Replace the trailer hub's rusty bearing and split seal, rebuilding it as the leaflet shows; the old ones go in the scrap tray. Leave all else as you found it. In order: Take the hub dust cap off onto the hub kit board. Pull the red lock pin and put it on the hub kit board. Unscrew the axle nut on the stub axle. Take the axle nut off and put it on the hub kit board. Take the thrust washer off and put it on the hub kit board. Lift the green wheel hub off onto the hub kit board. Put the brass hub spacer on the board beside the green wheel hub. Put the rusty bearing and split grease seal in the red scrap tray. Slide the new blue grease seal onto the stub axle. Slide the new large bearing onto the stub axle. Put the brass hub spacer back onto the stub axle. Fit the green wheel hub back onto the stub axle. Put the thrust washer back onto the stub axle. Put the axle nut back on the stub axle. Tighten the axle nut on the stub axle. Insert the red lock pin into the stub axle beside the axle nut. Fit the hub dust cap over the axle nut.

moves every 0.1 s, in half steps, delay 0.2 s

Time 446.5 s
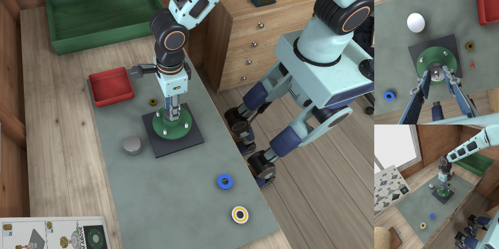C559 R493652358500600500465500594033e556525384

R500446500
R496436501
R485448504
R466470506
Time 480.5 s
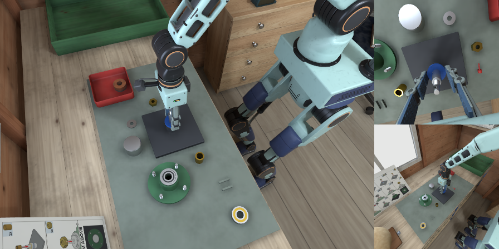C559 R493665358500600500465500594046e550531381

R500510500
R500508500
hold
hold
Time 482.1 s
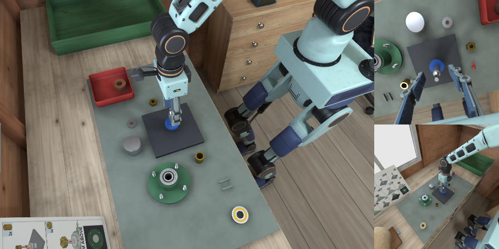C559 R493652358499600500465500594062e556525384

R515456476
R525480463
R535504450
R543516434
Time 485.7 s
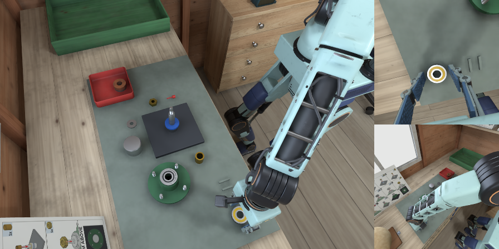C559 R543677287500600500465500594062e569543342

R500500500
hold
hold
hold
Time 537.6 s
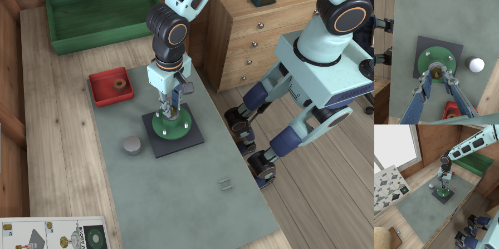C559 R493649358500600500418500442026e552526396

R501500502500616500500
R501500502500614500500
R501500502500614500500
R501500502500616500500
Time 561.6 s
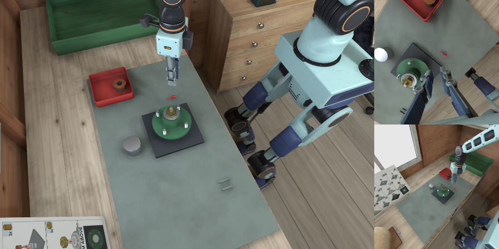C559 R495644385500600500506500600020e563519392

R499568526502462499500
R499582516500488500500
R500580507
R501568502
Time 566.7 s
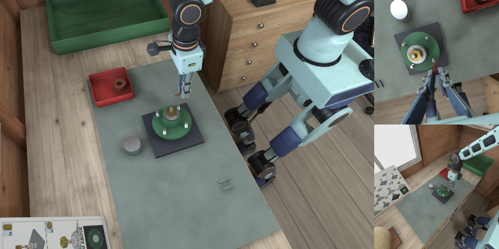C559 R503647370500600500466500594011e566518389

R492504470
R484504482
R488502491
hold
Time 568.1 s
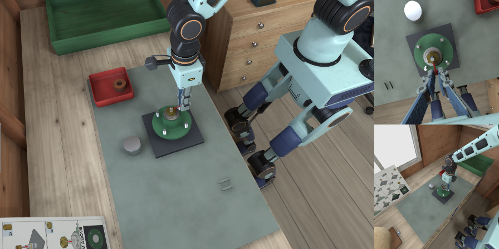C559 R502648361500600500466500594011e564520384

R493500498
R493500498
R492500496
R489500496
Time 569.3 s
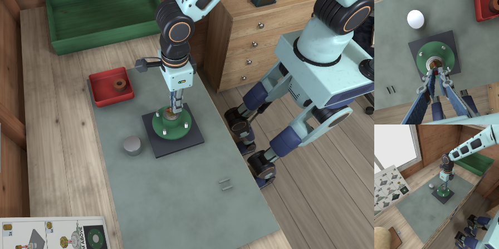C559 R497648359501600500466500594011e560522383

hold
R497500500501500502510
hold
hold
hold
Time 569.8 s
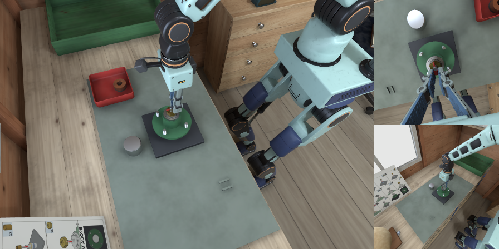C559 R496648359500600501466500594015e560522383

R500488500
R500466500
R495454496500500500540
R484454489500500500540
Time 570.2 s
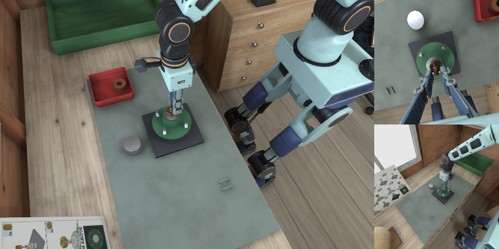C559 R496646359500600501466499594021e562521383

R469470483499500498540
R455494474499500498540
R438514465500500500531
R424522457
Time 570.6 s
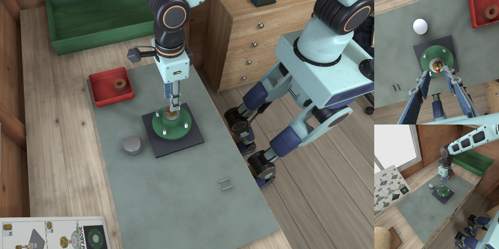C559 R493638357500600500466500594044e562521384

R416526453
R420528455
R431532460
R447538470
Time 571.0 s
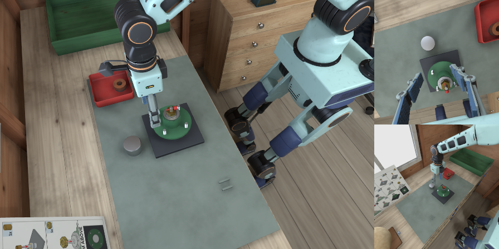C559 R475642347501600500466500594074e546537376

R463544481
R475548487
R484550492
R492548496
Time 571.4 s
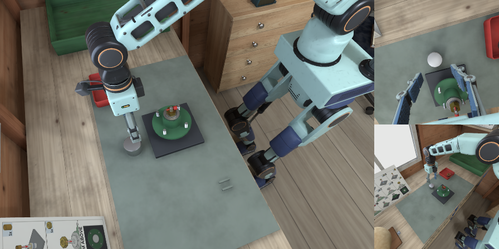C559 R464651341501600500466500594074e538549372

R496544498
R499540498
R500528500
hold
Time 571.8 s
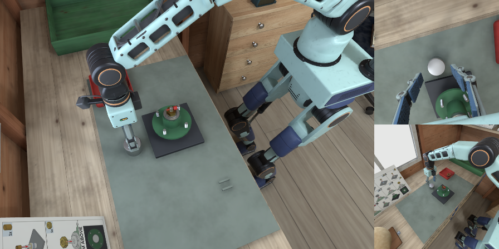C559 R463661340500600500466500594074e536553371

hold
hold
hold
R497514500
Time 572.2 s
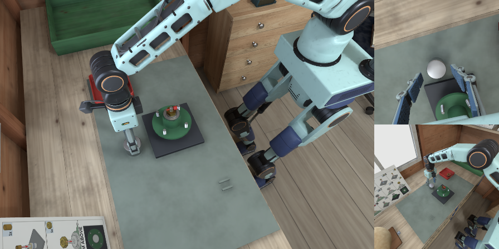C559 R463664340500600500466500594074e535554371

R497528500
R499536498
R500536500
R499530498
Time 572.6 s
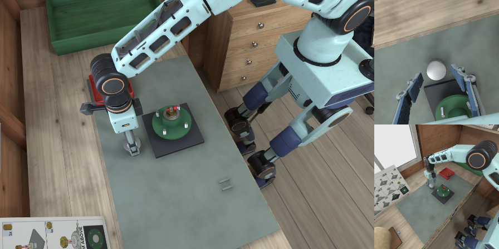C559 R462668340500600500466500594074e534558370

R500526500
R500514500
R500504500
hold
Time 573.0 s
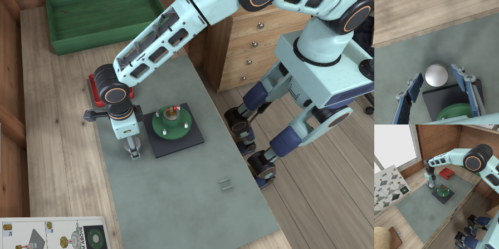C559 R462674340500600500466500594075e533560370

R500500500500500500470
hold
hold
hold
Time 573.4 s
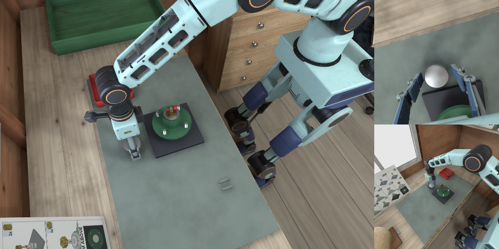C559 R462674340500600500466500594066e533561369

hold
hold
hold
hold
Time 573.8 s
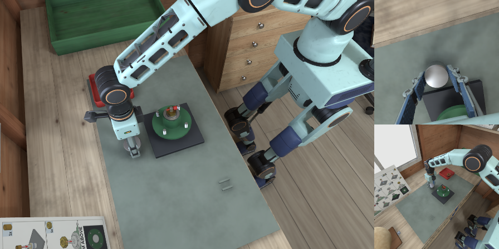C559 R462674340500600500466500594055e533561369

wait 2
R500476500
R500448500
R500418500
R503406500
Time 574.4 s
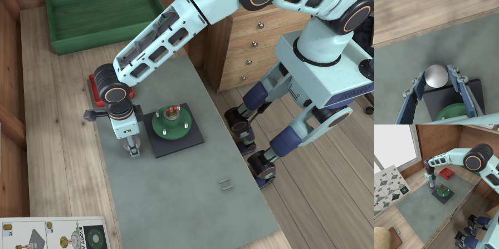C559 R462669340500600500466500594055e534557370

R509404506
R519408511
R537420522498500501500
R554436531498500504500
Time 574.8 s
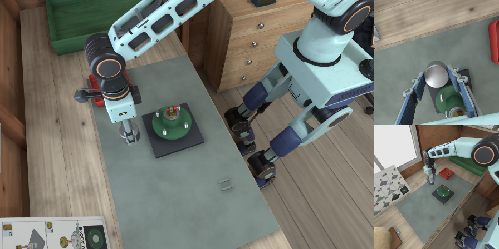C559 R463651340499600500466500594055e538549372

R572454541498500504500
R578466546500500503500
R578474546500500503500
R572478541498500504500
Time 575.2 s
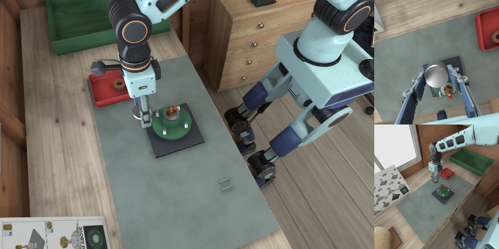C559 R479638349495600498466500594055e554527380

R558486533500500503500
R548496526501500502500
R531518517500500500500
R517536509
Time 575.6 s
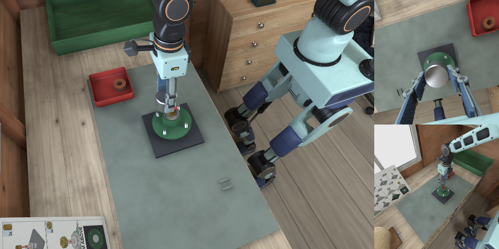C559 R491634356492600497466500594055e565519385

R506544505
R501542502
R500536500
R500530500
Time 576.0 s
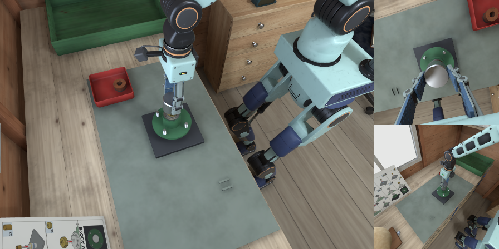C559 R494643358492600497465500594055e565519385

R500518500
hold
hold
hold
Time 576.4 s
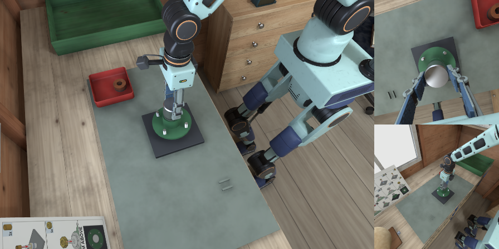C559 R494647358492600497465500594055e562521384

R500502500
R500504500
R499506498
R497504500
R496502498
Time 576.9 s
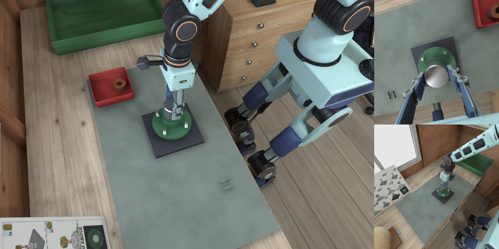C559 R494648358492600497465500594055e562521384

R494500499
R493500498502500499500
R493500498502500496500
R493500498502500493500
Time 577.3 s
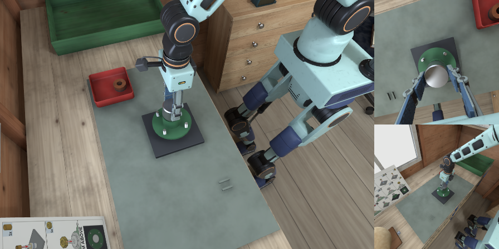C559 R494649358493600497465500594055e561522384

R493500498502500493500
R494502499502500496500
R496502498500500497500
R497502500502500499500
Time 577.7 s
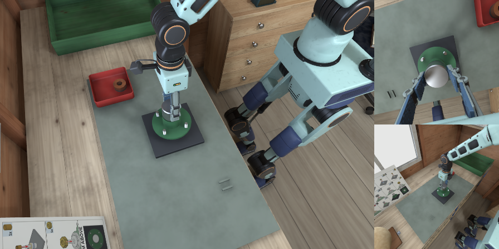C559 R493649358499600500465500594055e558524382

R500502500
hold
R500502500
hold
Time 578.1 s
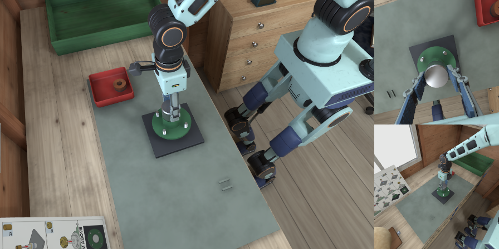C559 R493649358500600500466500594055e557525382

hold
R500502500
R500506500
R500508500
R500512500
R500516500
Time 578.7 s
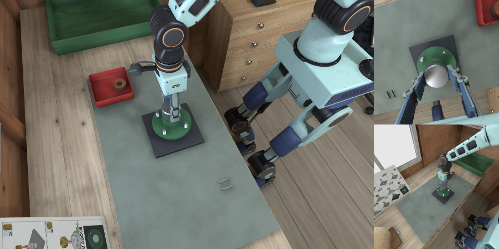C559 R493650358500600500465500594055e557525382

R500518500
hold
hold
R500512500
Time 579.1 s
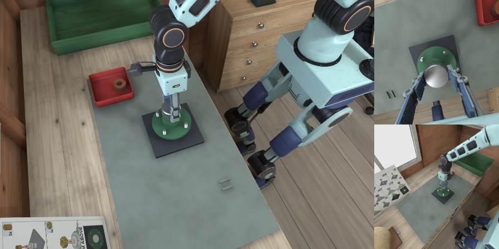C559 R493650358500600500465500594055e557525382

R500506500
R500502500
R500500500
R500498500
hold
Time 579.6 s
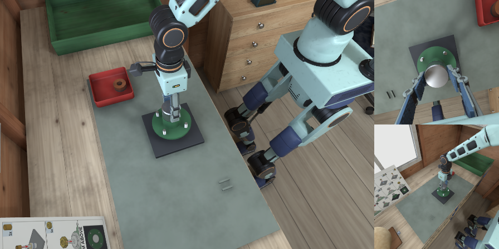C559 R493650358500600500465500594055e557525382

hold
hold
hold
R500498500500500500519
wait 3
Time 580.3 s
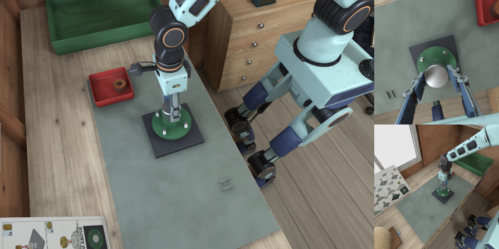C559 R493650358499600500465500594062e557524382

hold
hold
R500488500
R500466500
R500444500
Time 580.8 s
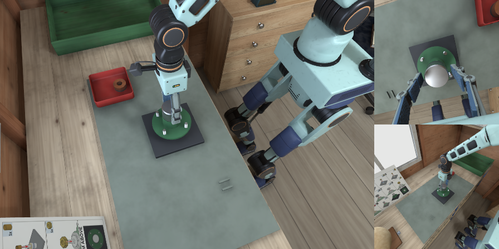C559 R493650358500600500465500594074e558524382

R503430500
R510428507500500497526
R525434516
R541448527500500500500
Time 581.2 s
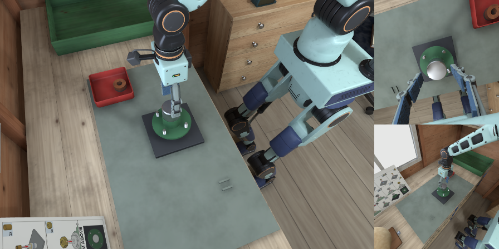C559 R493639358499600500466500594074e562521384

R555466536
R566476543
R571482546
R571486546
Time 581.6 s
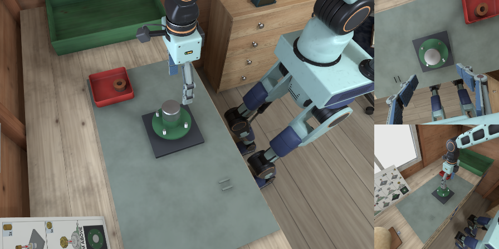C559 R501627363499600500465500594100e574514390

R560488539
R546490530
R534492522
R521496514
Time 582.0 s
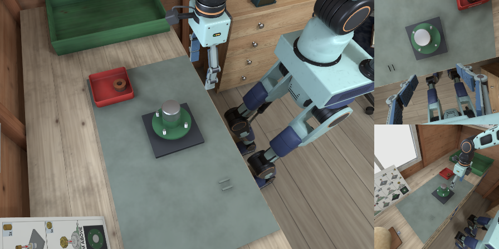C559 R516624373499600500465500594100e588508396

hold
hold
hold
hold
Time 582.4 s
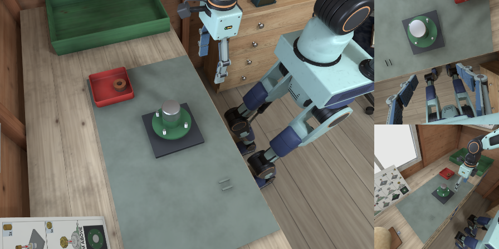C559 R521623376499600500465500594100e593507398

hold
hold
hold
hold
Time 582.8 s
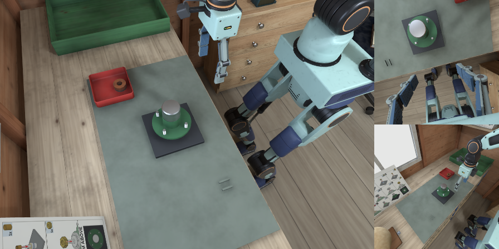C559 R521623376500600500465500594100e593507398

hold
hold
hold
hold
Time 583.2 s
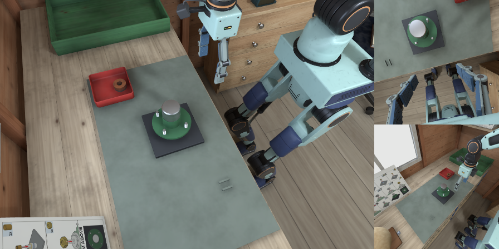C559 R521623376500600500465500594100e593507398

hold
hold
hold
hold
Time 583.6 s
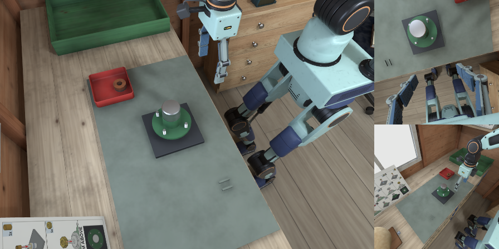C559 R521623376500600500465500594100e593507398

done
